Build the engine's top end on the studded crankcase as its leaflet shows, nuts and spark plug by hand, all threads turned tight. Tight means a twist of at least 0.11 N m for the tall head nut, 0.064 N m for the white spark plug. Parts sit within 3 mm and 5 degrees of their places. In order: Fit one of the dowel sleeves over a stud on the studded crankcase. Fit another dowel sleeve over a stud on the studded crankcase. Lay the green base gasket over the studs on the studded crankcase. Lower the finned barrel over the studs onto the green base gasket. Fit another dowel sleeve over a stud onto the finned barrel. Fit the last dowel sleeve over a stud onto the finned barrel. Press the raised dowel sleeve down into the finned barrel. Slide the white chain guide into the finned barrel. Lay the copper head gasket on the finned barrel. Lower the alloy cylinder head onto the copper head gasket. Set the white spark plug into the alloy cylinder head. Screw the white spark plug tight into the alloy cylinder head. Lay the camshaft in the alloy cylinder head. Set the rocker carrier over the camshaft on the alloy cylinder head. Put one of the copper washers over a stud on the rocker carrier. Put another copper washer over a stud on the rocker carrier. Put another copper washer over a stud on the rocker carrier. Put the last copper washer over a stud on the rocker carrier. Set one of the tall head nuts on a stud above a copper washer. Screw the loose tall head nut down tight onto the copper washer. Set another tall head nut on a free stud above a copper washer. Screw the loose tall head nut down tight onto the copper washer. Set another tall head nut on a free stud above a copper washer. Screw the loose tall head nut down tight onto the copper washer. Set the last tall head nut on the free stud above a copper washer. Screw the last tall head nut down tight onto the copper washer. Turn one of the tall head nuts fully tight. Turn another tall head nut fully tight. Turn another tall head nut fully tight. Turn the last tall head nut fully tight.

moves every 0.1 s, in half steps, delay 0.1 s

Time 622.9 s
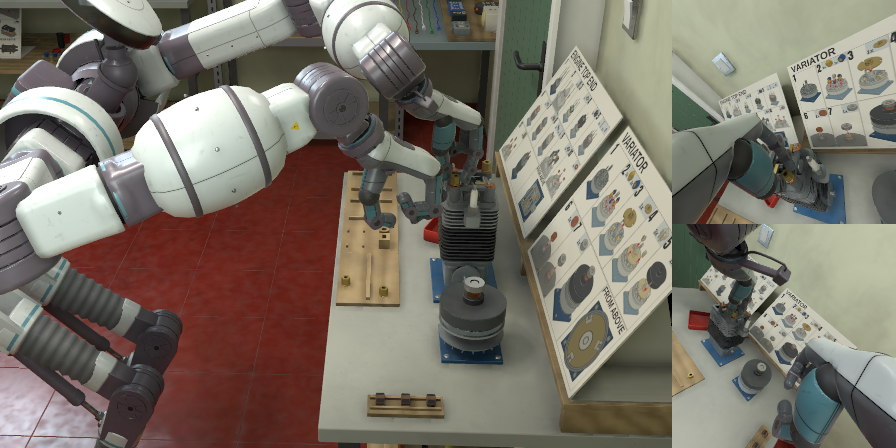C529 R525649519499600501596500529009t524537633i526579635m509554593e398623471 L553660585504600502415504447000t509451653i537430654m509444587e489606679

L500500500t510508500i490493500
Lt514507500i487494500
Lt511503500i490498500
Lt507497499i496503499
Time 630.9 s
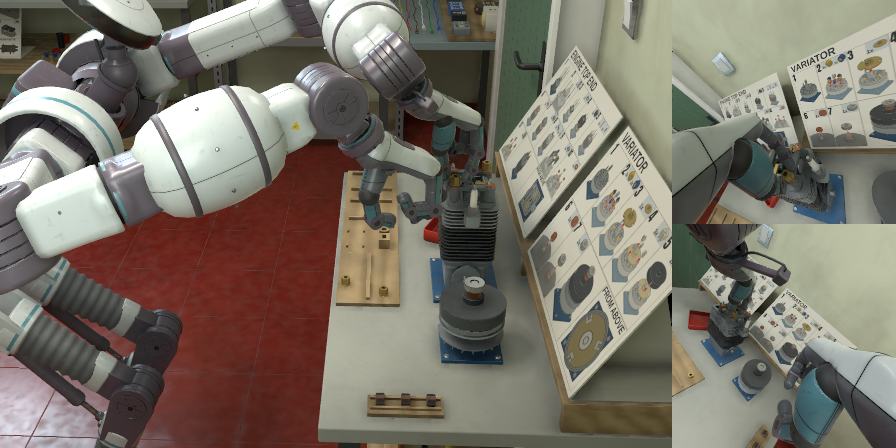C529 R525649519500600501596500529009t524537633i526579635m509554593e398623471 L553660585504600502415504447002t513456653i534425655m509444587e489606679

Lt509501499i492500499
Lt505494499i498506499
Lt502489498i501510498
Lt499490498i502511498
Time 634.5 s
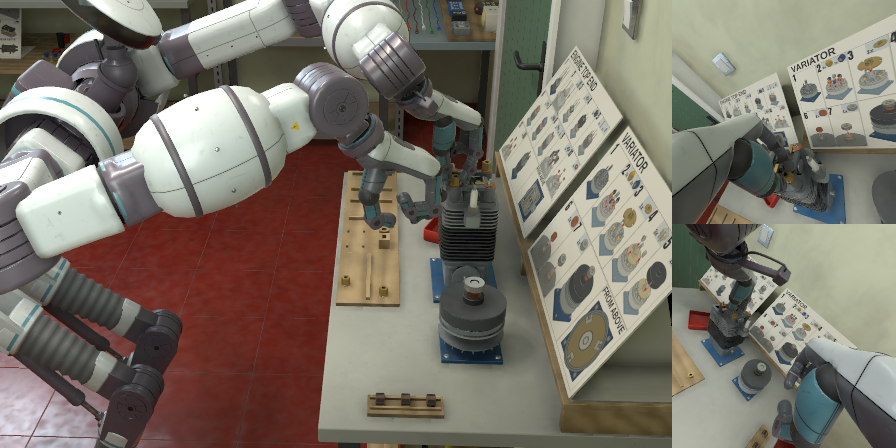C529 R525649519500600501596500529009t524537633i526579635m509554593e398623471 L553660585504600502415504447000t510451653i536430654m509444587e489606679

L500500500t508508500i493493500
Lt514508500i488493500
Lt513505500i488496500
Lt508499499i493501500
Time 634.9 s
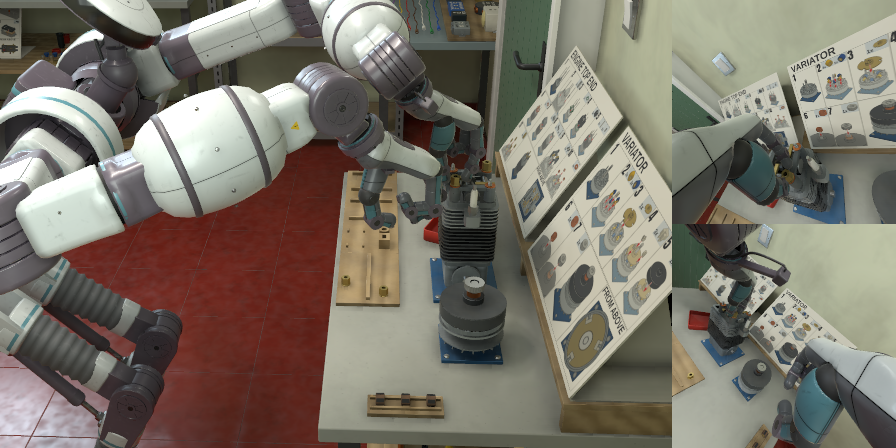C529 R525649519500600501596500529009t524537633i526579635m509554593e398623471 L553660585504600502415504447005t516458653i531423655m509444587e489606679

Lt503493498i498507499
Lt501489498i501511498
Lt499490498i502511498
Lt498491498
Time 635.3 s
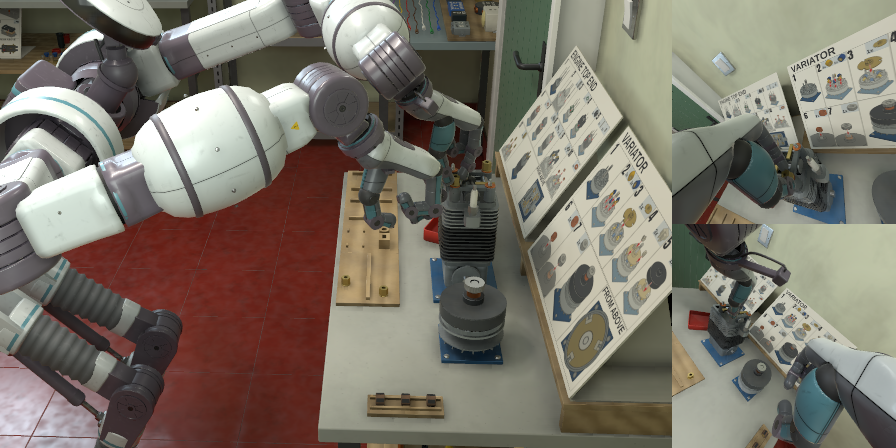C529 R525649519500600501596500529009t524537633i526579635m509554593e398623471 L553660585504600502415504447002t524456653i524425655m509444587e489606679

Lt497491498i502509498
Lt497490498i503510497
Lt497489498i504510497
Lt497489498i505511497
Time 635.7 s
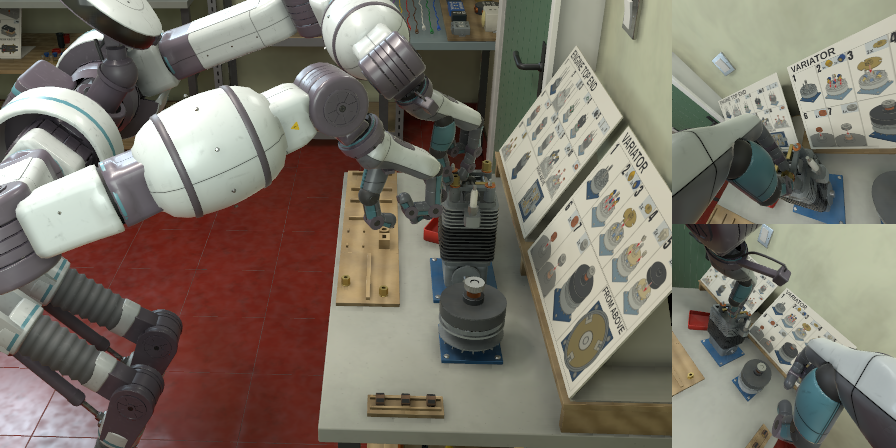C529 R525649519500600501596500529009t524537633i526579635m509554593e398623471 L553660585504600502415504447001t521456653i526426655m509444587e489606679

Lt497488497i504511497
Lt498488498i503512497
Lt499488498
Lt497496500i503503500
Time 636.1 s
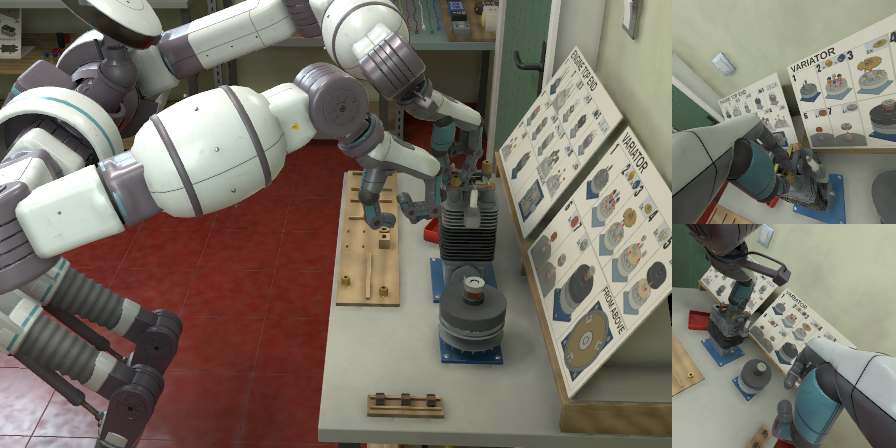C529 R525649519500600501596500529009t524537633i526579635m509554593e398623471 L553660585504600502415504447000t514453653i533429655m509444587e489606679

Lt496499500i504500500
Lt495501499i504499499
Lt498503499i501497499
Lt505507500i496493500
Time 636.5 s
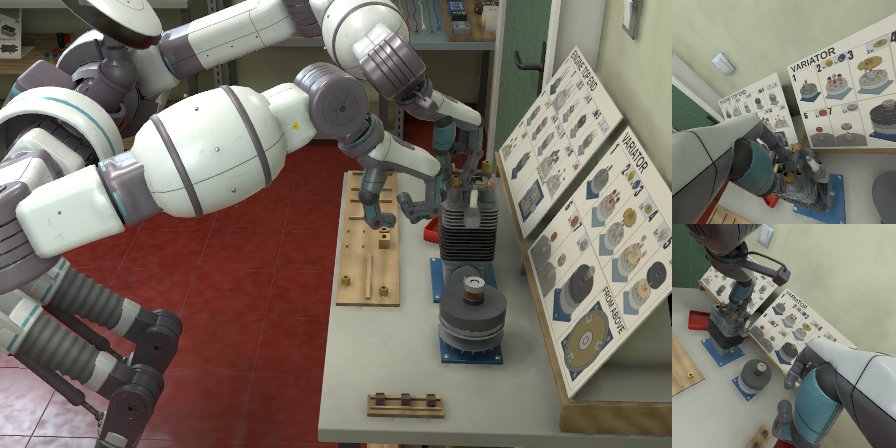C529 R525649519500600501596500529009t524537633i526579635m509554593e398623471 L553660585504600502415504447000t509452653i537430655m509444587e489606679

Lt512508500i490492500
Lt514506500i487494500
Lt510502500i491499500
Lt505496499i496505499
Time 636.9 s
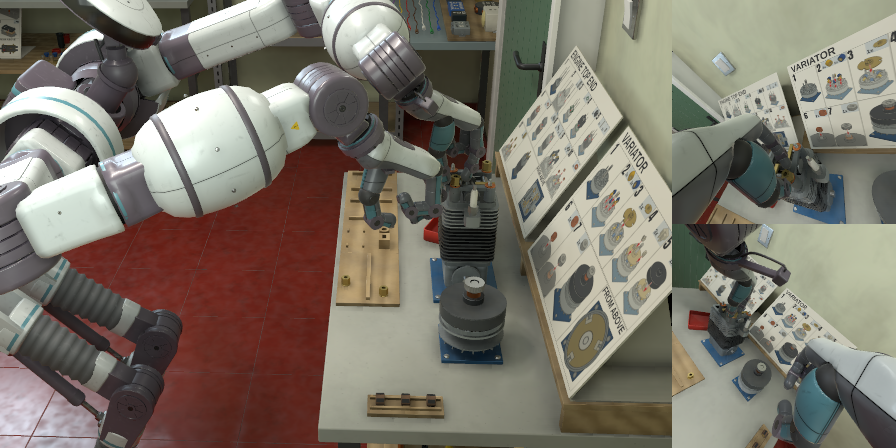C529 R525649519500600501596500529009t524537633i526579635m509554593e398623471 L553660585504600502415504447006t519459653i528422654m509444587e489606679

Lt502490499i500510499
Lt501489498i501511498
Lt499491498
Lt498491498i502509498
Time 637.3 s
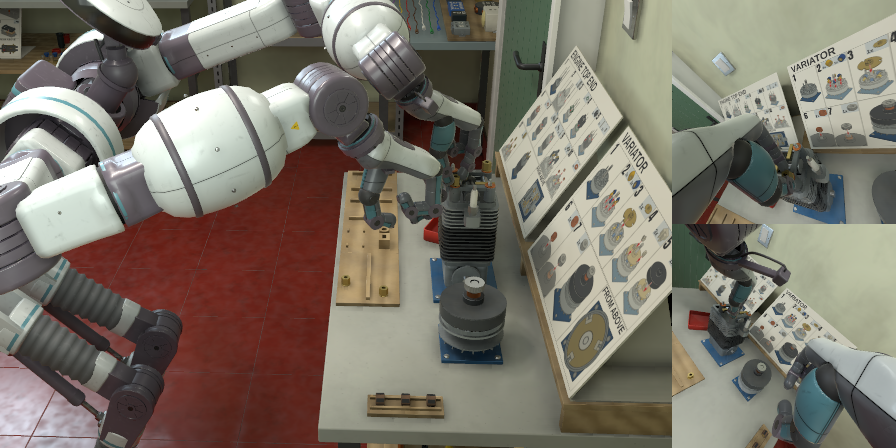C529 R525649519500600501596500529009t524537633i526579635m509554593e398623471 L553660585504600502415504447002t524456653i524425655m509444587e489606679

Lt497490497i503510497
Lt497490497i505510497
Lt496489497i505510497
Lt497488498i505511498
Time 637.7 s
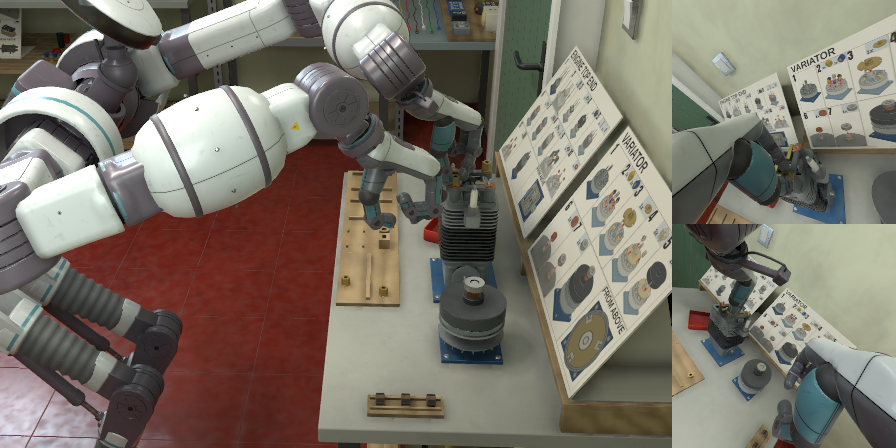C529 R525649519500600501596500529009t524537633i526579635m509554593e398623471 L553660585504600502415504447001t520456653i526426655m509444587e489606679

Lt498487498
Lt499487498i502511497
Li500511497
Lt496498499i503502499
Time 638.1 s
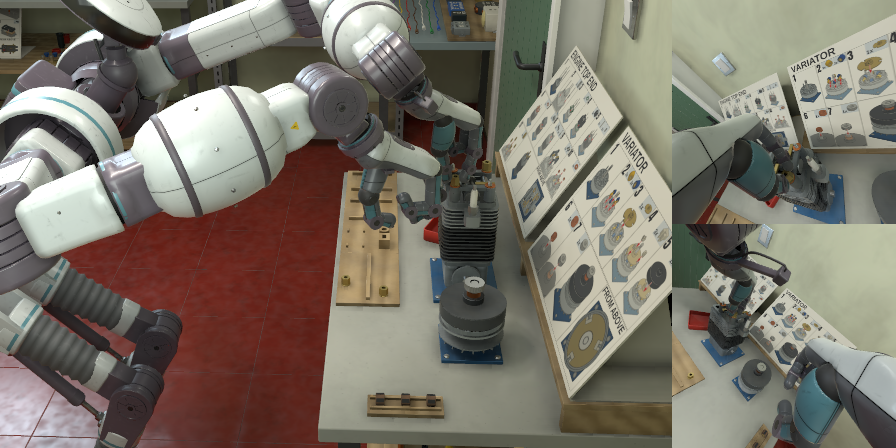C529 R525648519500600501596500529009t524537633i526579635m509554593e398623471 L553660585504600502415504447000t513452653i533429655m509444587e489606679

Lt495501500i505499500
Lt497502500i504497500
Lt502505500i498494500
Lt509508500i491493500
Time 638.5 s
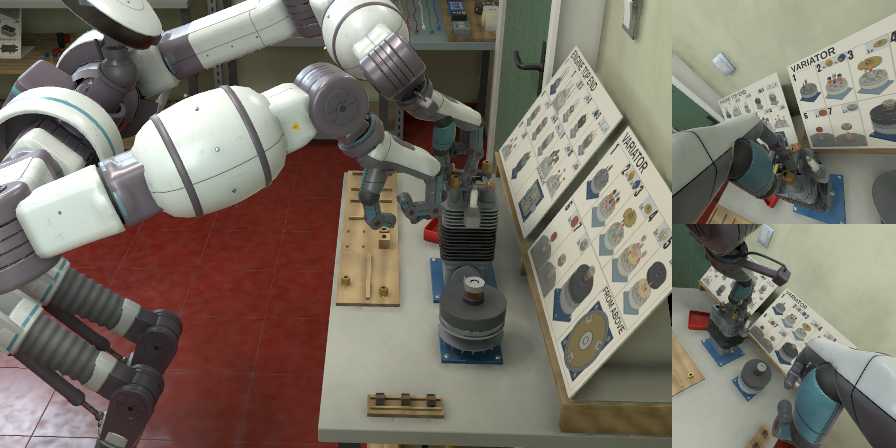C529 R525649519499600501596500529009t524537633i526579635m509554593e398623471 L553660585504600502415504447000t508452653i538429655m509444587e489606679

Lt514508500i487493500
Lt512504500i489497500
Lt507498499i494503499
Lt503492498i499508498
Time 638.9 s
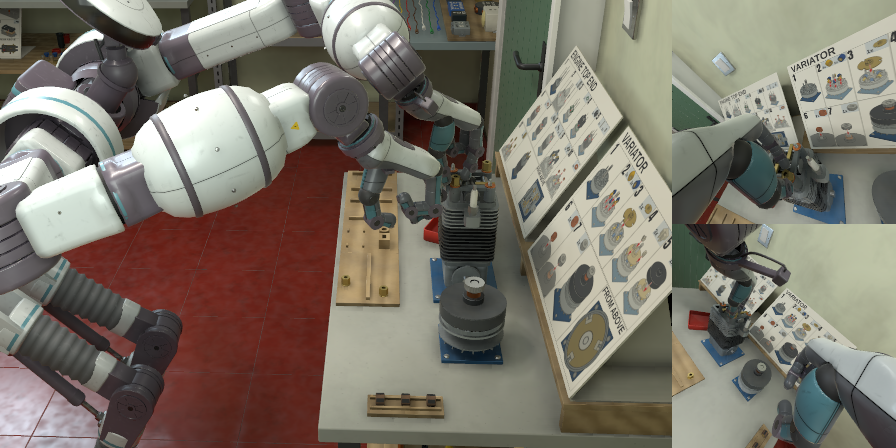C529 R525649519500600501596500529009t524537633i526579635m509554593e398623471 L553660585504600502415504447007t523460653i524421655m509444587e489606679

Lt501489498i501511498
Lt499490498i502510498
Lt498491498
L500502500t498491498i503509498
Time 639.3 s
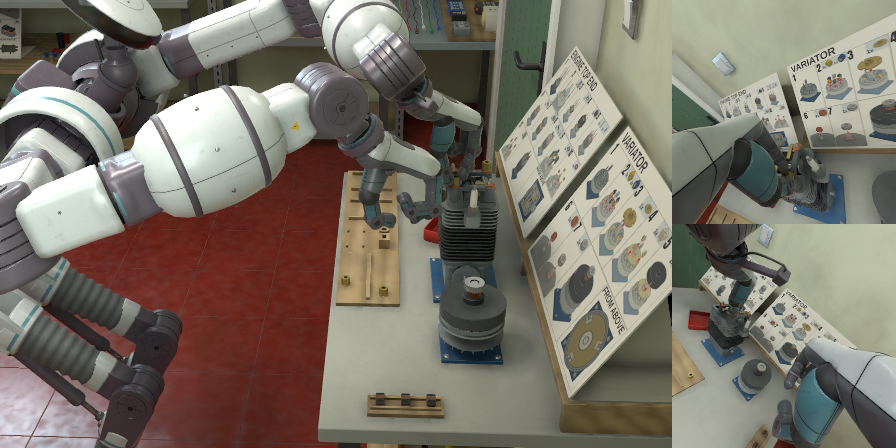C529 R525649519500600501596500529009t524537633i526579635m509554593e398623471 L553660585504600502415504447002t523456653i524425655m509444587e489606679

Lt497490498i504510498
Lt496489498i504510497
Lt496489498i504511497
Lt497488498i503511497
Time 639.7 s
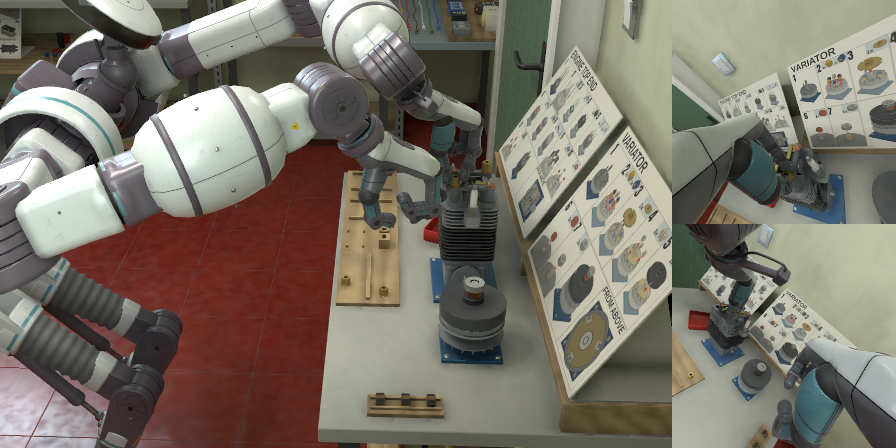C529 R525649519500600501596500529009t524537633i526579635m509554593e398623471 L553660585504600502415504447000t518455653i529427655m509444587e489606679

Lt499488498i503511497
Lt500488498i501511497
Lt497497500i503503500
Lt495500500i504500500
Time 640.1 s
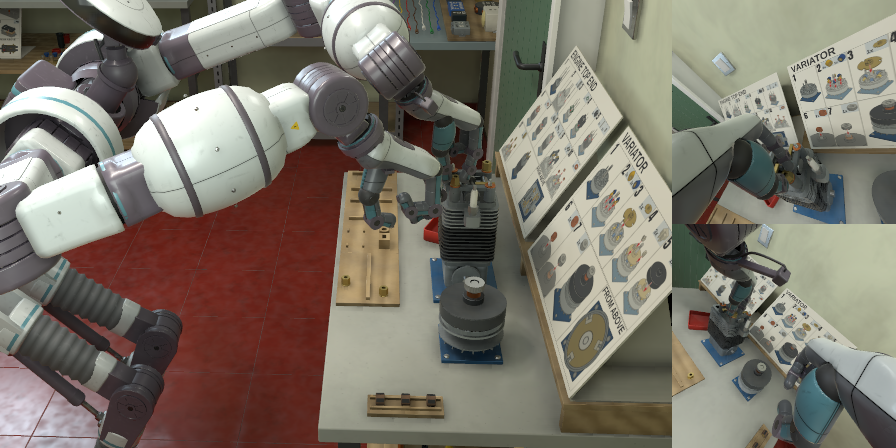C529 R525649519500600501596500529009t524537633i526579635m509554593e398623471 L553660585504600502415504447000t513452653i534430655m509444587e489606679

Lt496501499i504499499
Lt500504499i501496499
Lt506507500i494493500
Lt512508500i488492500
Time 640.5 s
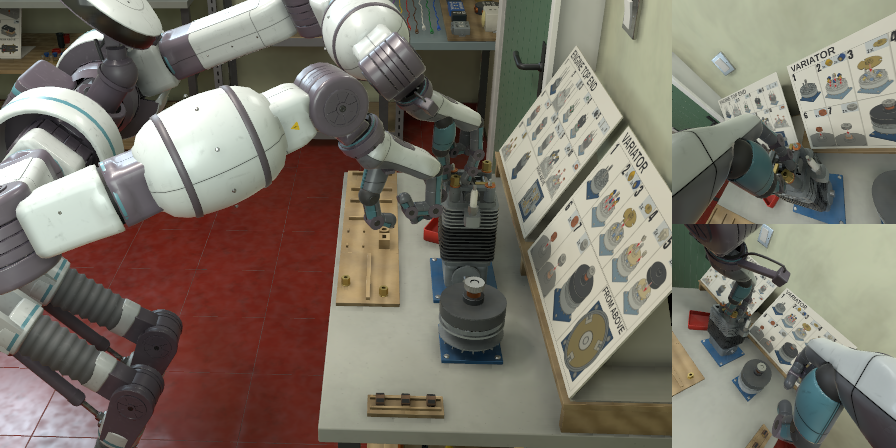C529 R525649519499600501596500529009t524537633i526579635m509554593e398623471 L553660585504600502415504447000t508452653i538429654m509444587e489606679

Lt513506500i487495500
Lt509501500i492500500
Lt505495499i498506500
Lt502490498i501511498
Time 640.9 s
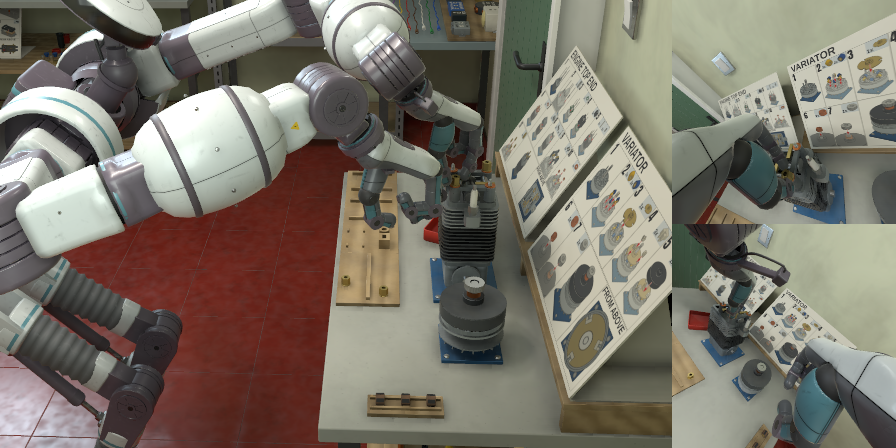C529 R525649519500600501596500529009t524537633i526579635m509554593e398623471 L553660585504600502415504447006t523459653i524422655m509444587e489606679

Lt499490498i501511498
hold
Lt498491498i502509498
Lt498490497i504509497
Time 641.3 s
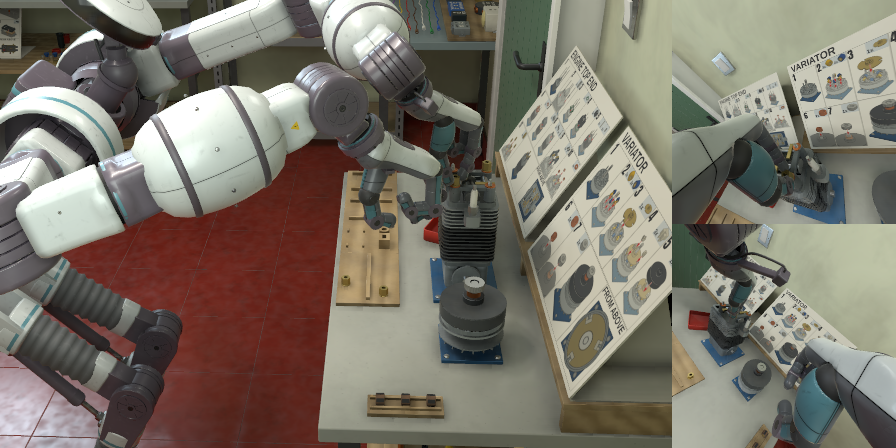C529 R525649519500600501596500529009t524537633i526579635m509554593e398623471 L553660585504600502415504447002t523457653i524426655m509444587e489606679

Lt497489497i505510497
Lt497489498i505511497
Lt497488498i504511497
Lt498487498i503511497
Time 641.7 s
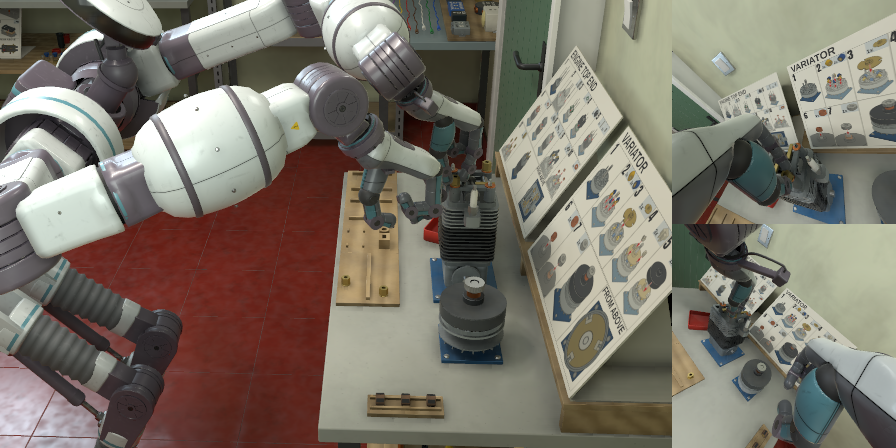C529 R525649519500600501596500529009t524537633i526579635m509554593e398623471 L553660585504600502415504447000t518455653i529427655m509444587e489606679

Li502511497
Lt496496500i502503500
Lt495499500i503501500
Lt495501500i504499500
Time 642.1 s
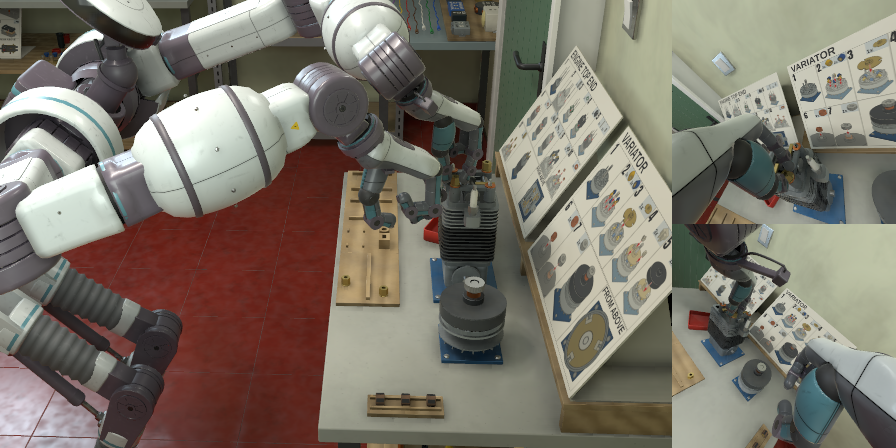C529 R525649519500600501596500529009t524537633i526579635m509554593e398623471 L553660585504600502415504447000t512452653i535430655m509444587e489606679

Lt498502499i502498499
Lt504506500i497494500
Lt510508500i490492500
Lt514507500i487493500
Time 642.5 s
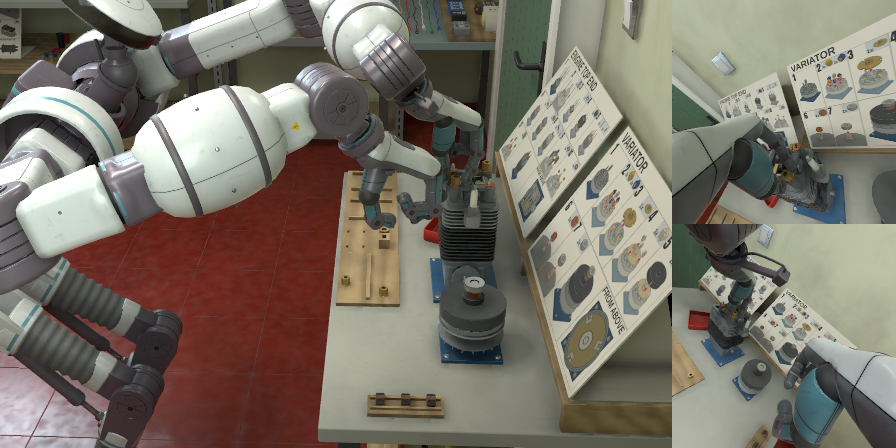C529 R525649519500600501596500529009t524537633i526579635m509554593e398623471 L553660585504600502415504447000t509454653i537428654m509444587e489606679

Lt511503500i490498500
Lt506497499i495504499
Lt503491498i500510498
Lt501489498i501511498
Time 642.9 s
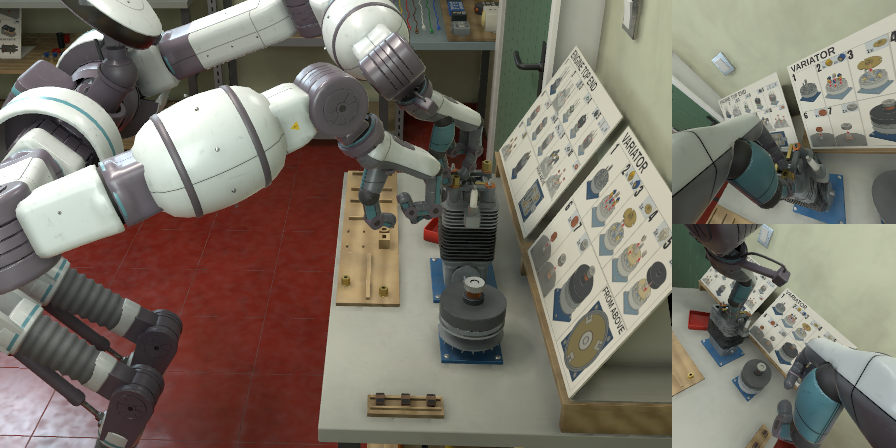C529 R525649519500600501596500529009t524537633i526579635m509554593e398623471 L553660585504600502415504447006t523459653i524423655m509444587e489606679

Lt499490498i502510498
hold
Lt498491498
Lt498491497i503510497
